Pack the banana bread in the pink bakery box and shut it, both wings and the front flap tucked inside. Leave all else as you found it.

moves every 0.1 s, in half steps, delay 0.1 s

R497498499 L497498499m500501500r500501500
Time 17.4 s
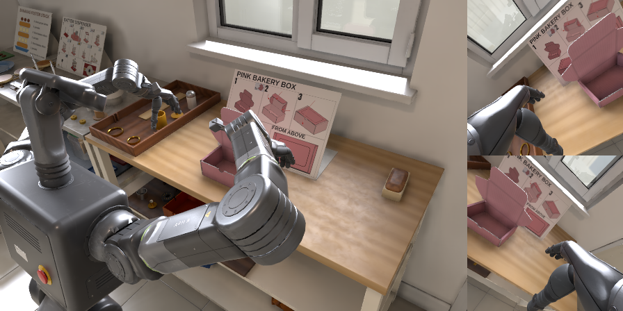C537 R513656433500600500560500580096t515488623i521606624m504606625r487607622l472604602e504594335 L434657515500600500441500420096t515512623i521394624m504394625r487393622l472396602e347638511

L484502504503500496500t500494501i500506501m500506500r500506500l500504502
L464510513505500493500t500489501i500511501m500512500r500512500l500509504
L437520523507498487500t500488501i500512501m500512500r500512500l500508504
L419526531508498482500t500487500i500512500m500512500r500512500
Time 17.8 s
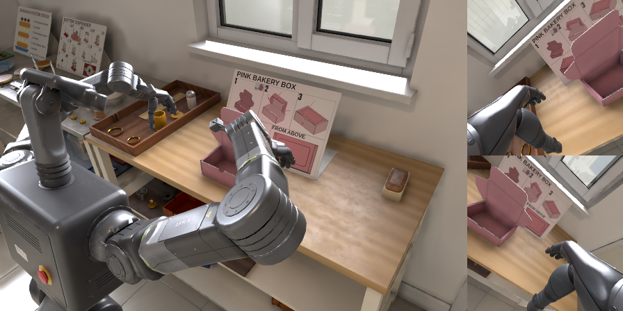C537 R513656433500600500560500580096t515488623i521606624m504606625r487607622l472604602e504594335 L429659517503600502441504420086t515504624i521403626m504402625r488402622l472402605e342639510

L407530535512498480500t500488500i500511500m500512500r500512500l501506503
L407530535512500480500t500488500i500511500m500512500r500512500l501510503
L409530534512498480500t500487500i500511500m500512500r500512500l500515502
L414530534512498480500t500489500i500511500m500511500r500511500l500510501
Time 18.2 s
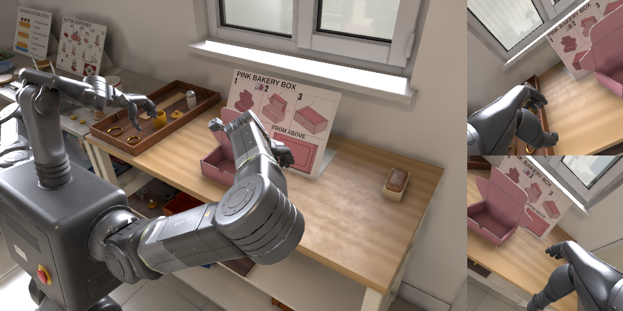C537 R513656433500600500560500580096t515488623i521606624m504606625r487607622l472604602e504594335 L411665525518598510443519420057t515489624i521417626m504417625r488417622l473412609e316645502

L424526528509500484500t500496500i500502500m500501500r500505500l500507500
R501498497 L441520521507500487500t501487498i500507499m500503499r500504500l500505500
L464510513504500491500t500499500i500502500m500503500l500504500
Lt500496499i500505499m500503499l500503500
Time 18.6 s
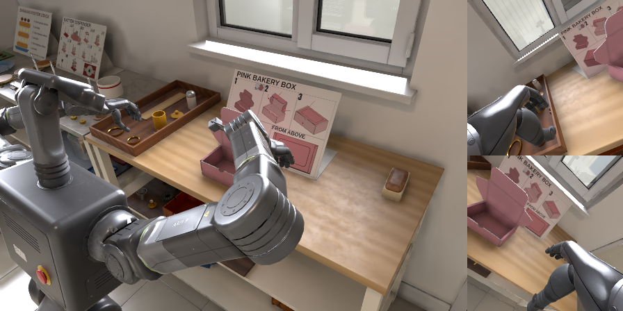C537 R513655433500600500560500580096t515488623i521606624m504606625r487607622l472604602e504594335 L397670530528594516446530421037t516477624i521426625m504424625r488425622l473422609e295643486

Lt501487497i500509498m500506499
L502500499t499502500i500499500m500501500
Lt499505501i500497501
Lm500498501 B503496500
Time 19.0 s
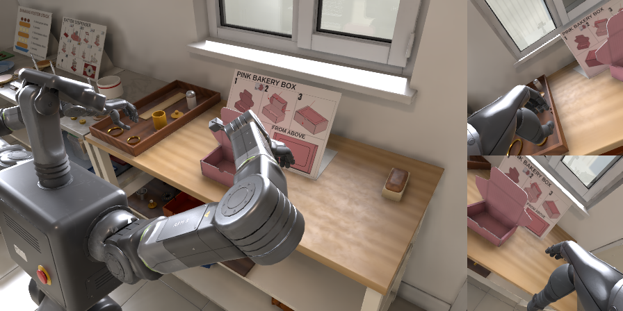C537 R513656433500600500560500580096t515488623i521606624m504606625r487607622l472604602e504594335 L396671531529594517447531421028t516473623i521430625m504428625r488426622l473424609e293643483

L499498498 B509486499
B518474498
B525463497
B530455497
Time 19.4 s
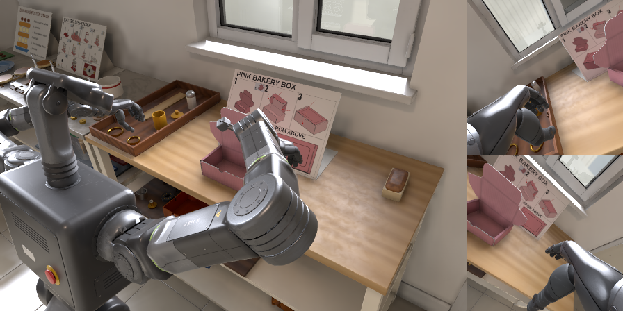C537 R521655432501600500560500580096t515488623i521606624m504606625r487607622l472604602e510594334 L404670530530594517447531421037t515479624i521427625m504427625r488426622l473424609e300643483

B531453497
B529456498
B524464498
B517474498
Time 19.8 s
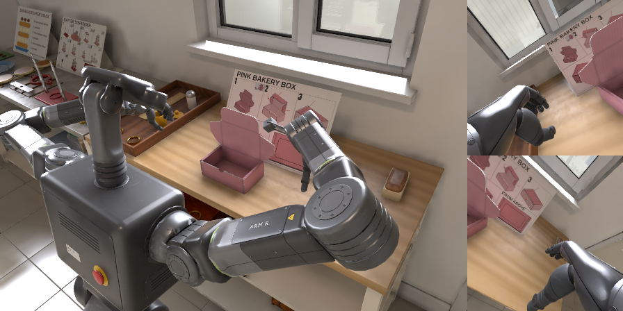C537 R547656430499600500560500580096t515488623i521606624m504606625r487607622l472604602e533594332 L431671529529594517446531422037t515479624i521427625m504427625r488426622l473424609e323643483

B509487499
hold
hold
hold
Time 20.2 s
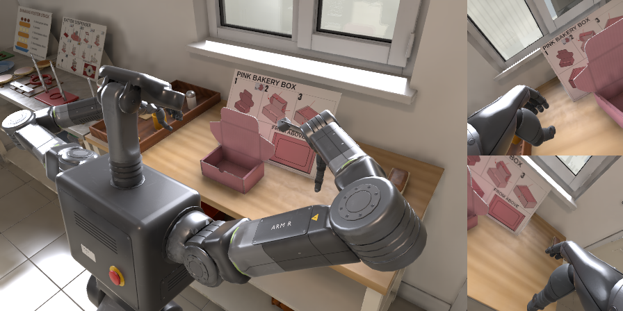C537 R552656429500600500561500580096t515488623i521606624m504606625r487607622l472604602e541594331 L436670529529594516446531422037t515479624i521427625m504427625r488426622l473424609e332642482

hold
hold
hold
hold
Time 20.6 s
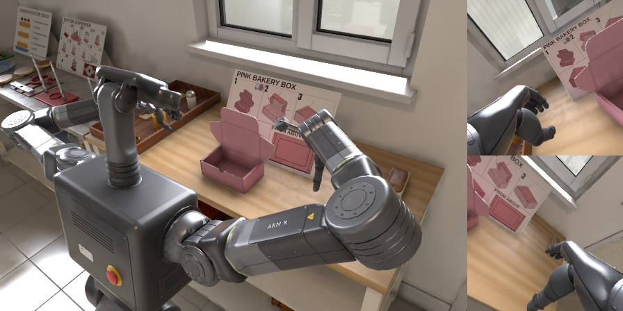C537 R552656429500600500561500580096t515488623i521606624m504606625r487607622l472604602e541594331 L436671529529594516446531422037t515479624i521427625m504427625r488426622l473424609e332643483

hold
Ri500501500
Rt500495498i500507497m500503498r500501499
Rt500487494i500513493m500511494r500507496l500503498
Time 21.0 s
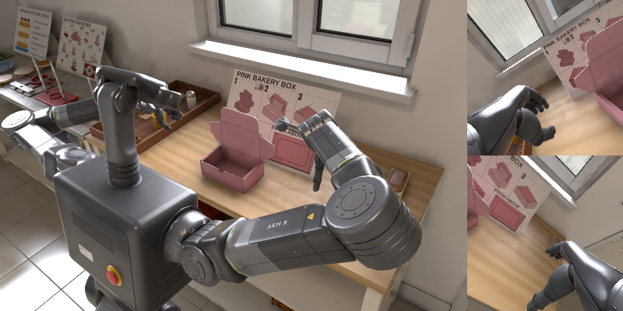C537 R551655429500600500561500580096t515488623i521606624m504606625r487607622l472604602e541594331 L436671529530594516446531422037t515479624i521427625m504427625r488426622l473424609e332643483

Rt500480488i500519488m500517489r500515491l499509494
Rt502482487i500518486m500517488r500517489l498517486
Rt498489490i500512489m500510491r500516488l498518484
Rt500495495i500507493m500508493
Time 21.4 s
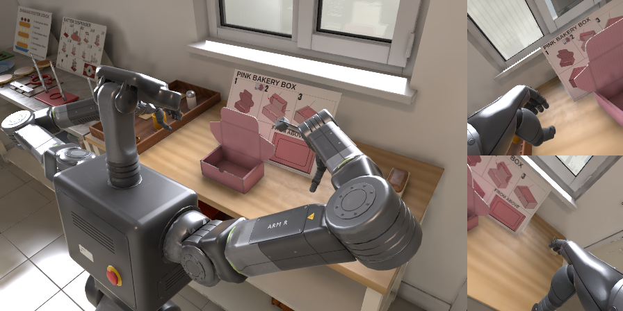C537 R551655429500600500561500580096t516467611i521625612m504624613r487622612l471616593e541594331 L436671529530594516446531422037t515479624i521427625m504427625r488426622l473424609e332643483

Rt499498497m500505496r500506494
Rl499503497
R509502495504500500500t500505504i500495504m500496504r500496504l501498503
R526512485514502501500t500505503i500497502m500499501r500495505
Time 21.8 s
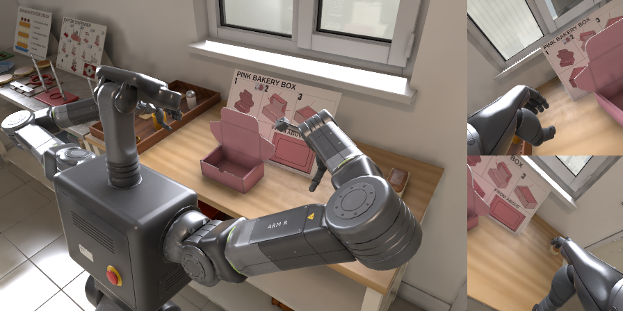C537 R552655429500600500561500580096t515464607i521629608m504630609r487630604l470624585e541594331 L436671529530594516446531422037t515479624i521427625m504427625r488426622l473424609e332643483

R542522473527504503500t500501500m500499501r500500501l500500501
R555528467534504503500t500502502i500499500m500499500r500498501l500499501
R555528467533504502500t500506504i500495503m500496502
R543524478526504501500t500498499i500500501m500499501r500498501e512632449
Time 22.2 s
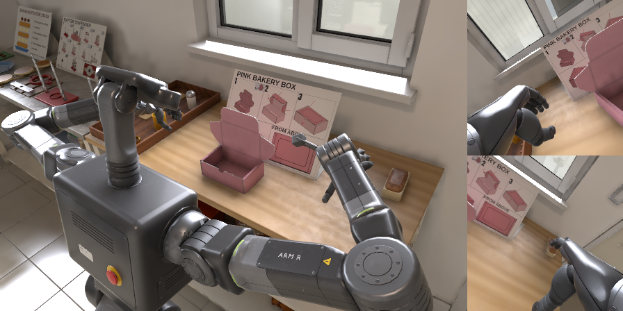C537 R561660425498598519563486577096t515468610i521626610m504627611r487627608l471621589e545611319 L436671529530594516446531422037t515479624i521427625m504427625r488426622l473424609e332643483

R531518489519502501500t500500501i500501500r500499501l500501499e497568470
R527514491516502500500t500505504i500498501m500499501e483514475
R532516491514502501500t500499500i500499501m500499501e479488475
R554526497516502500500t500502501i500497502m500498501e491500489
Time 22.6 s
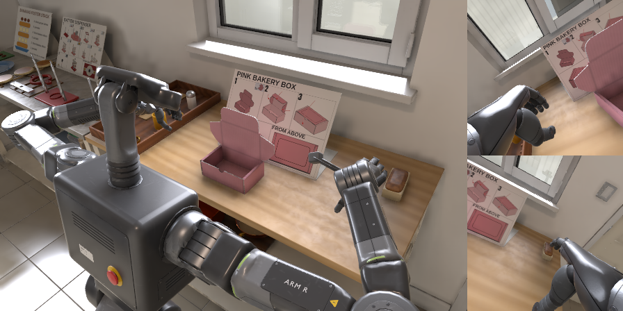C537 R568664423498594534564475573096t515472614i521623612m504626612r487625609l471620589e545629311 L436670529530594516446531422037t515479624i521427625m504427625r488426622l473424609e332643483

R574536513513502499500t500508504i500494503m500497501e515534510
R577532534505500497500t500499500i500501500m500499501e541596536
R567528549494498497500e555646572
R561522562485498495500i500504498e553656605
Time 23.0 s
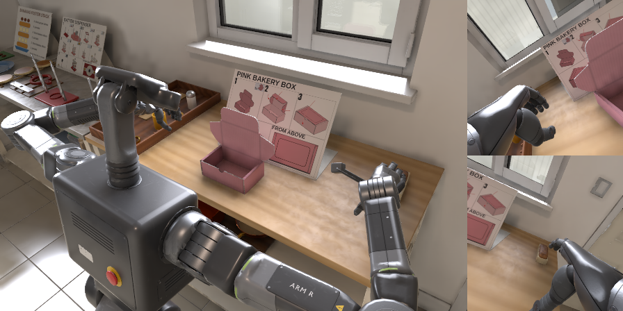C537 R582671427498592540564470571096t515474615i521622614m504624613r487625610l471621589e548637313 L436671528530594516446531422037t515479624i521427625m504427625r488426622l473424609e332643483

R558518573480496493500t500497498e547620630
R560520581475494493500
R559518584474494492500
R560520581474496492500
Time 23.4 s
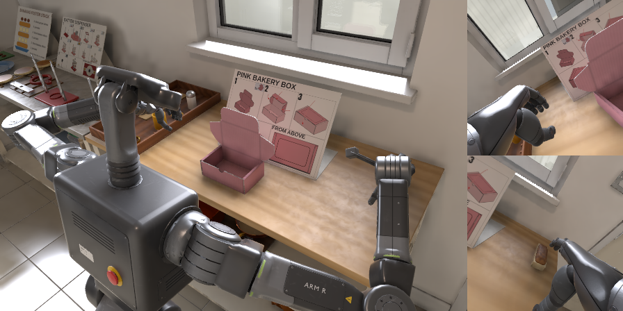C537 R595676442500597526560479577096t515469612i521624612m504624613r487625610l471621589e558663338 L436671529529594516446531422037t515479624i521427625m504427625r488426622l473424609e332643483

R563520582476496491500
R563518582476494491500
R562518580476494491500
R559522575477496492500
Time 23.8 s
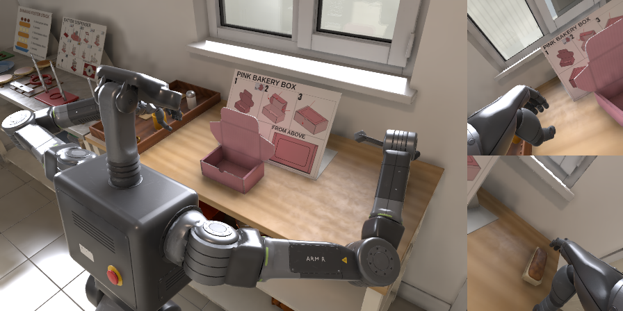C537 R608681459504600508556491583096t515469612i521624612m504624613r487625610l471621589e561664367 L436671529529594516446531422037t515479624i521427625m504427625r488426622l473424609e332643483

R555530568480498493500
R540538551484498493500
R520542523
R508536502
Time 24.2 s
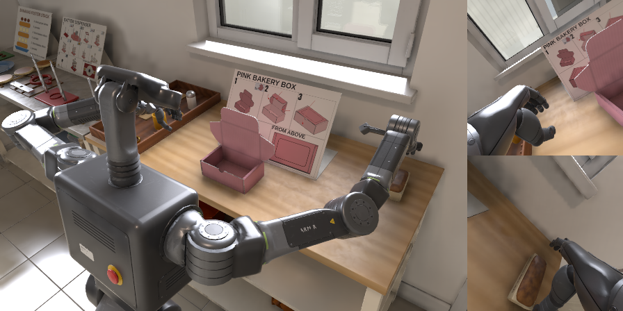C537 R618688472508600494553501585096t515469612i521624612m504624613r487625610l471621589e556656392 L436671529529594516446531422037t515479624i521427625m504427625r488426622l473424609e332642482

R503518494
hold
hold
hold
hold
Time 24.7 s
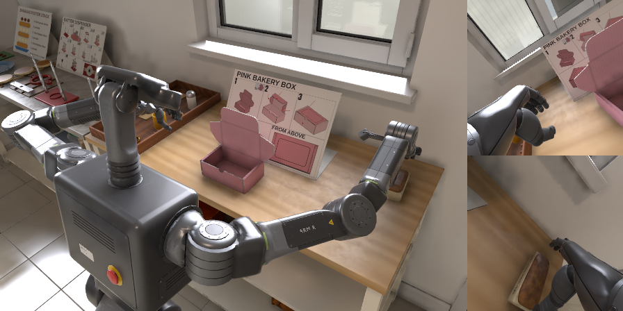C537 R618692472509599495554500584096t515469612i521624612m504624613r487625610l471621589e556658393 L436671529530594516446531422037t515479624i521427625m504427625r488426622l473424609e332642482

hold
R500496496
hold
R500496496
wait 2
R498520497
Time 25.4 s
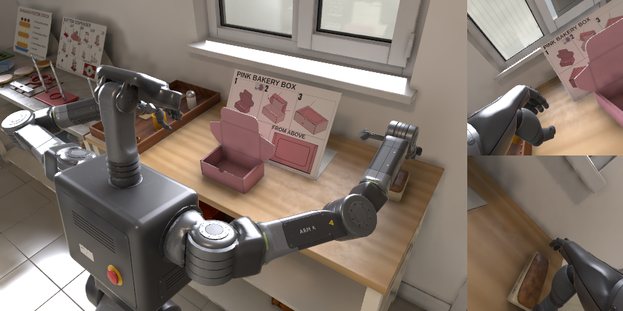C537 R619691471509599495554500584096t515469612i521624612m504624613r487625610l471621589e556658392 L436671529530594516446531422037t515479624i521427625m504427625r488426622l473424609e332642482

R499540494
R499550494
R500542496
R498530497
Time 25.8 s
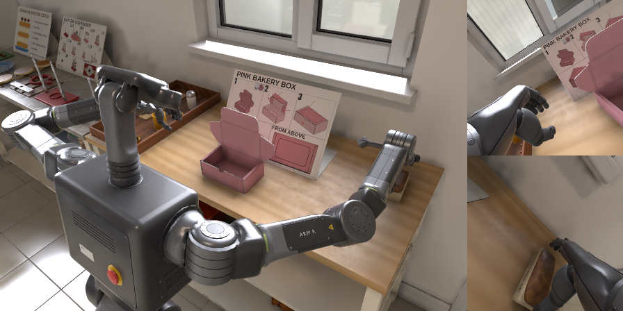C537 R618699471509599495554500584096t515469612i521624612m504624613r487625610l471621589e555661391 L436671529529594516446531422037t515479624i521427625m504427625r488426622l473424609e332642482

R499514498
hold
R499500498
hold
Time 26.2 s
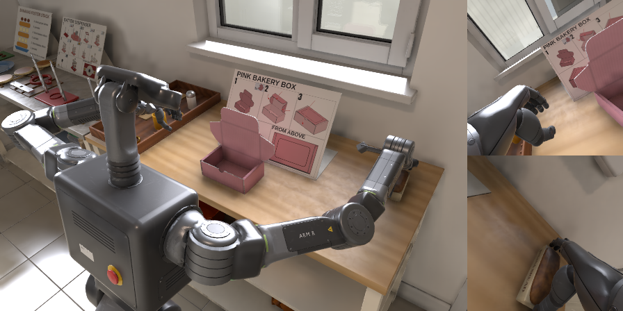C537 R618703471509599495554500584096t515469612i521624612m504624613r487625610l471621589e555663391 L436671529530594516446531422037t515479624i521427625m504427625r488426622l473424609e332642482

hold
Rt500503502i500497502m500497502r500497502l501497503 Lt500503500i500497500m500497500r500497500l500498500
Rt500508505i500491506m500492506r500492506l501492507 Lt500506500i500495500m500495500r500495500l500495500
Rt500512507i500488508m500488508r500488509l501489510
Rt500510506i500489508m500488508r500488508l500490508
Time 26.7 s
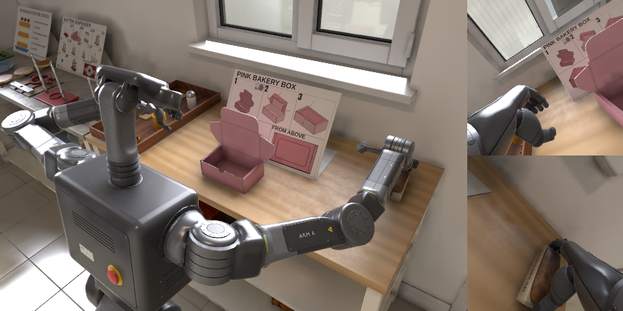C537 R618703471509599495554500584096t515474615i521618616m504619617r487620613l472615594e555663391 L436671529530594516446531422044t515483624i521423625m504423625r488423622l473421610e332642482

Ri500489507m500488507r500488507l500490507 Li500499500m500499500
Rt500504502m500495503r500494503l500496503
Rt500505502i500492503m500495502r500494502l500496503
Rt500508504m500496501r500496501
